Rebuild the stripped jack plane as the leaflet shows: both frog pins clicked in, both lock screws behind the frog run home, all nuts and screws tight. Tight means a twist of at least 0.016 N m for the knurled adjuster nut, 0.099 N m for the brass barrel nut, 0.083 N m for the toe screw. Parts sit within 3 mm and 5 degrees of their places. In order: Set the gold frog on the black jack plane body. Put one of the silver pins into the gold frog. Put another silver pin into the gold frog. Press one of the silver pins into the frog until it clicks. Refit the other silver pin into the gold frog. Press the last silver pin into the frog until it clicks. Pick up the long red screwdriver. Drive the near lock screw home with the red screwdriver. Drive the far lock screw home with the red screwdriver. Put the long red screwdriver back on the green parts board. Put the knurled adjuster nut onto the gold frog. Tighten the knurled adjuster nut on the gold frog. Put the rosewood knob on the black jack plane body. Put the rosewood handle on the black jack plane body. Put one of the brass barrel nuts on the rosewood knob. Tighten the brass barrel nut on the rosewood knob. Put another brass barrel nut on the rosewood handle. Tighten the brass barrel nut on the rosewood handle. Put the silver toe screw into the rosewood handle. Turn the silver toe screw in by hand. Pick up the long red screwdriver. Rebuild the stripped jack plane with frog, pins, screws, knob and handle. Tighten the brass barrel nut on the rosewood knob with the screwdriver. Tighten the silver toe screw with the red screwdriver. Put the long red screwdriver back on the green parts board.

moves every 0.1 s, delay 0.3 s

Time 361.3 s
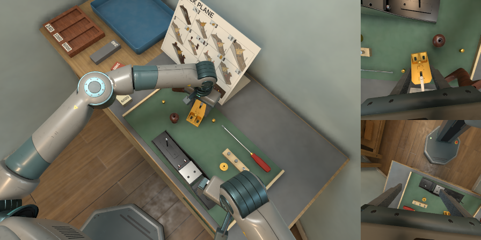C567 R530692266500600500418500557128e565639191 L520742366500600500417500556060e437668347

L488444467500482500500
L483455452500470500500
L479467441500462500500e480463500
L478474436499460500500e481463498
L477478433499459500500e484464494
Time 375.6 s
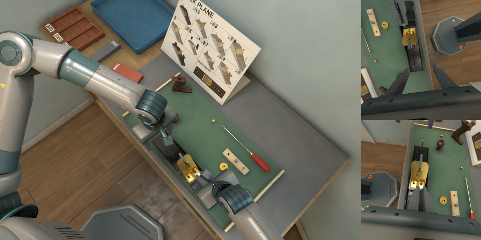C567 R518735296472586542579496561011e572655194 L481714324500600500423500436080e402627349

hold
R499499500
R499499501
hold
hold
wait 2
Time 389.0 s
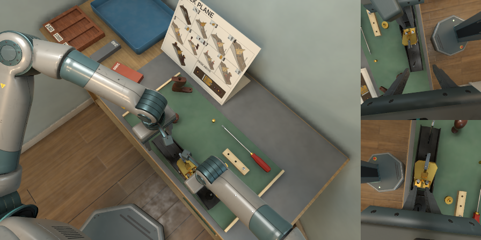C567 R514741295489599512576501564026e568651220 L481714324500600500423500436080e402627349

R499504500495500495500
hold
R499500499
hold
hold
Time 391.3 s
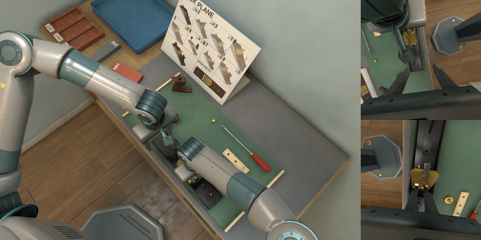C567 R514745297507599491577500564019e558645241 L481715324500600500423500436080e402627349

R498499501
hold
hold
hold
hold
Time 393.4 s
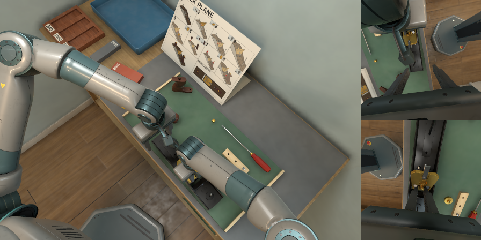C567 R513745297507599491577500564019e557645242 L481715324500600500423500436080e402627349

hold
R500499499
R500499498
R501498497502500502500
R502496496505500504504
R501492496507500506500
R500487498507500506506
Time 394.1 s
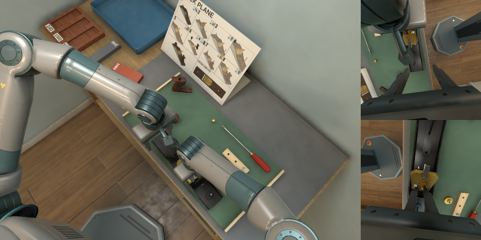C567 R514745297507599491577500564019e557645242 L481715324500600500423500436080e402627349

R497486502505500504500
R493487507
R491492509
R492497509
R494500505
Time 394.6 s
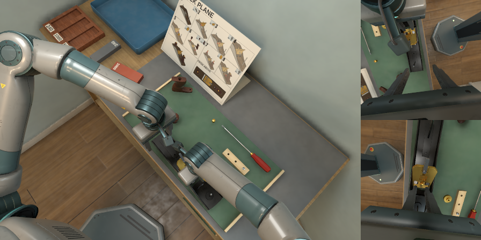C567 R514741297500600500577500564026e562646233 L481714324500600500423500436080e402627349

hold
R498500500
hold
hold
hold
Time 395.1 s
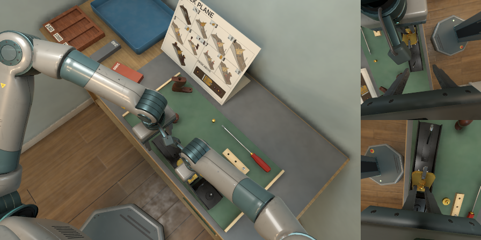C567 R512740300500600500577500564026e560645236 L481715324500600500423500436080e402627349

R499501500
R499503500
R500504499
R500503498500499500496
R500503498
R500504498500500500497
R501506498500500500500
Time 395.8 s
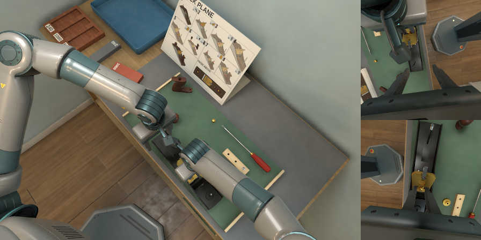C567 R512741300500600500577500564026e560646236 L481715324500600500423500436080e402627349

R501508498
R501510497
R500512497
R500515497e500506505
R501517497e500506506
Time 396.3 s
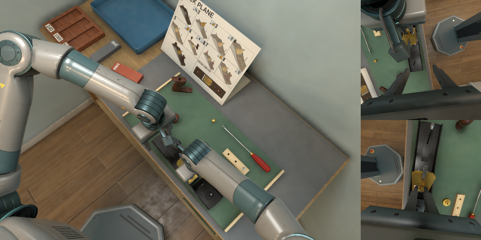C567 R512741300499600500577500564019e561647235 L481714324500600500423500436080e402627349

hold
R500500500500500500500
hold
R500500500 L500500500
hold
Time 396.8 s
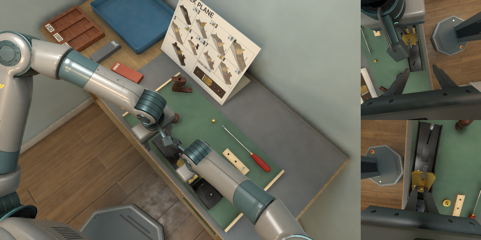C567 R512742300499600501577500564019e561647235 L481714324500600500423500436080e402627349

hold
hold
hold
hold
R498500499
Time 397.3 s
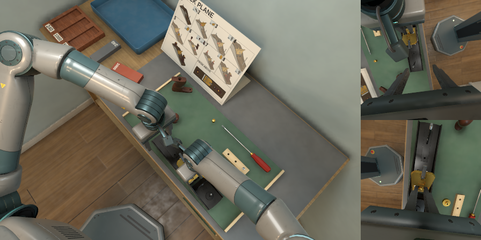C567 R512741300499600501577501564019e561647235 L481715324500600500423500436080e402627349

R497500499
hold
R497499500
R497498500
R498496498
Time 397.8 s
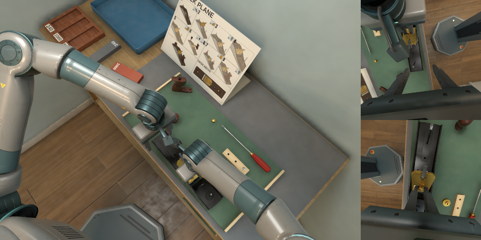C567 R512741300499600501577500564019e561646235 L481715324500600500423500436080e402627349

R501493496
R505494492
R508497489500500500503
R507504489497500498500
R505509493495500495503
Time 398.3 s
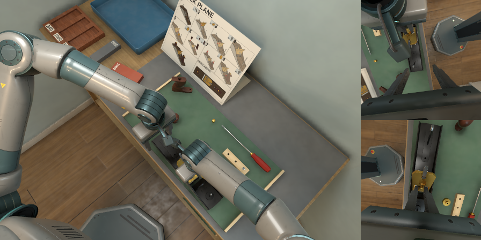C567 R512740299499600501577500564019e561646235 L481715324500600500423500436080e402627349

R502512497493500493500
R500512499493500493500
R499509500495500495500
R499506500497500497500
hold
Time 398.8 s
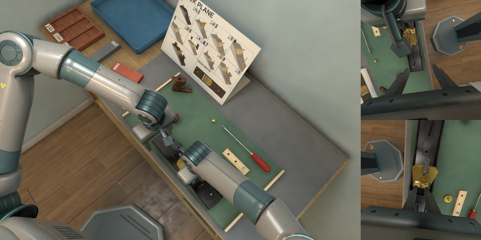C567 R515743296504600496577500564025e561646235 L481715324500600500423500436080e402627349

hold
hold
R499499499
hold
hold
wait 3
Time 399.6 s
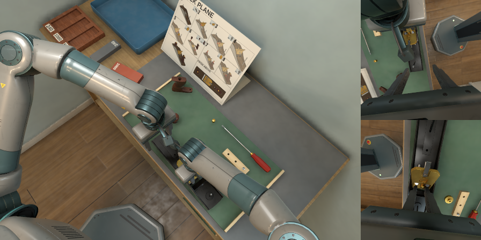C567 R515745296507599492577500564025e559646240 L481715324500600500423500436080e402627349

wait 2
R498499500500501499500
R498499501499502499500
R497498501
hold
R497499501500501500500
R498499501
hold
R498499501
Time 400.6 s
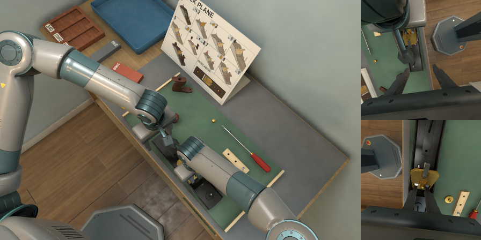C567 R514745297508599491578500563025e558646241 L481715324500600500423500436080e402627349

hold
hold
hold
hold
hold
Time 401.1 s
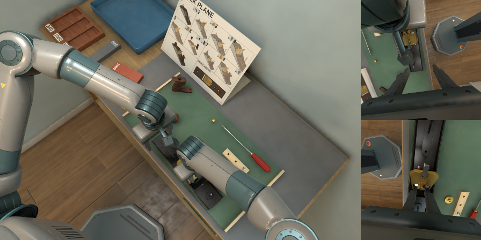C567 R514745297508599491578500562025e558646242 L481715324500600500423500436080e402627349

hold
hold
hold
hold
R499499500
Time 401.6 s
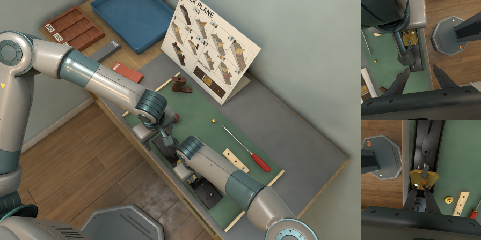C567 R514745297508599491578500563025e558646242 L481715324500600500423500436080e402627349

R498499500500501500500
hold
hold
hold
hold
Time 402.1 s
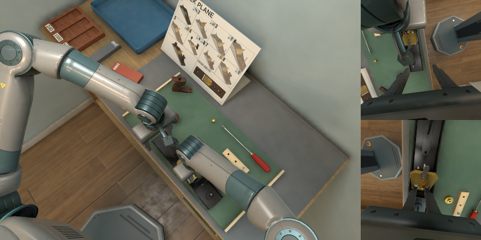C567 R514745297508599491578500562025e558646242 L481715324500600500423500436080e402627349

hold
R500499499
R501499498
R501498497502500502500
R501497496505499504497
R501492497507498505497
R500488498508498506500
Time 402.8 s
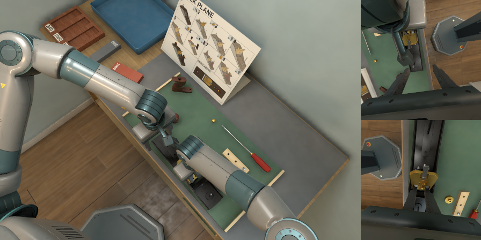C567 R514745297508599491579500562025e558646242 L481715324500600500423500436080e402627349

R497485503e505497485
R494487506e499495497
R492491509e495495507
R491497509e495499511
hold
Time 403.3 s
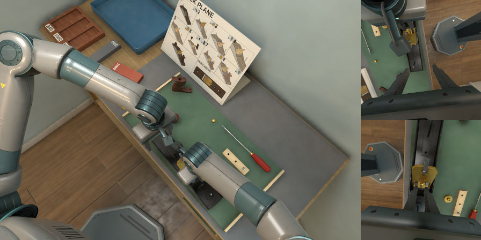C567 R514742296502600498578500563022e562647233 L481715324500600500423500436080e402627349

R496501503
hold
hold
hold
R499500499
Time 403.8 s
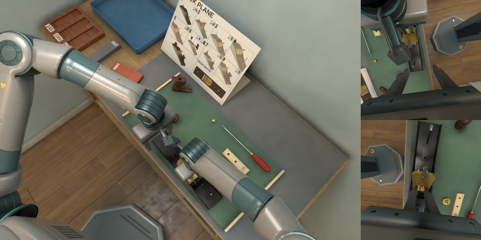C567 R512740300501600499577500563022e560645236 L481715324500600500423500436080e402627349

R499501499
R500503498
R500503498
R500504498
R500503498
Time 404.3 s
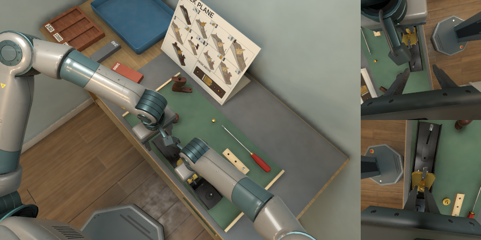C567 R512741300501600499577500563022e560645236 L481715324500600500423500436080e402627349

R500504498
R501505498
R500507498
R500508499
R499509499
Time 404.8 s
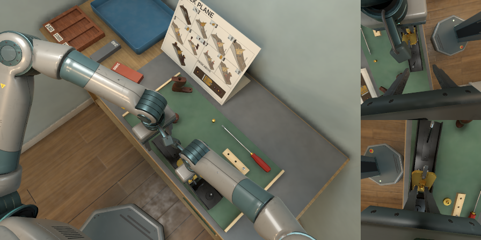C567 R512742299501600500577500563022e561646236 L481715324500600500423500436080e402627349

R499509500
R499510500
hold
hold
hold
